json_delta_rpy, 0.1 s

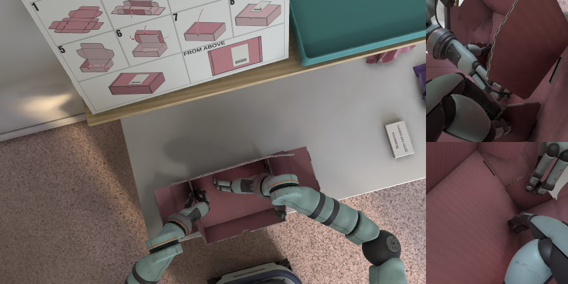R 623 -23 -3, 19 -3 -98, 22 98 1, 81, tips 13 -31 89, 18 110 90, 2 110 91. L 620 111 50, 58 3 -81, -6 100 -1, 0, tips 12 -33 104, 17 -41 105, 3 -42 105. Base. Camera 647 51 1184, 9 -2 -100, -25 -97 0

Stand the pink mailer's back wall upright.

{"right": {"position": {"x": -0.3, "y": -0.4, "z": 2.5}, "thumb": {"thumb_x": -0.3, "thumb_y": 1.9, "thumb_z": 2.3}, "index": {"index_x": 0.1, "index_y": -3.0, "index_z": 3.0}, "middle": {"middle_x": 1.0, "middle_y": -1.8, "middle_z": 1.4}}}
